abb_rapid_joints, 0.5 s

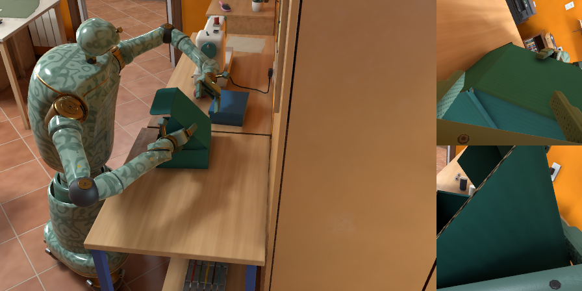R joints 72 59 -68 121 -59 27 -97, 497 -63 136, 19 96 -19, 87 -7 50, 98. L joints 122 56 -121 100 -11 48 117, 565 131 154, 9 -95 -30, -61 -29 74, 105. Torso joints 163. Base. Camera 806 -1396 1026, -10 81 -58, 99 13 0
T_ROB_R: MoveAbsJ [72.1,59.1,-68.1,121.5,-58.8,27.3,-96.9], vmax, fine, tool0;
T_ROB_R: g_MoveTo 98.4;
T_ROB_L: MoveAbsJ [122.4,55.6,-121.5,100.0,-11.2,47.8,117.4], vmax, fine, tool0;
T_ROB_L: g_MoveTo 104.9;
Set_torso [162.7];
Set_base [0.0,0.0,0.0];

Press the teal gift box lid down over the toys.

T_ROB_R: MoveAbsJ [72.0,59.2,-67.9,121.5,-58.6,27.2,-96.9], vmax, fine, tool0;
T_ROB_R: g_MoveTo 98.0;
T_ROB_L: MoveAbsJ [116.0,46.9,-117.5,100.1,-5.2,36.2,118.6], vmax, fine, tool0;
Set_base [0.0,0.1,0.0];
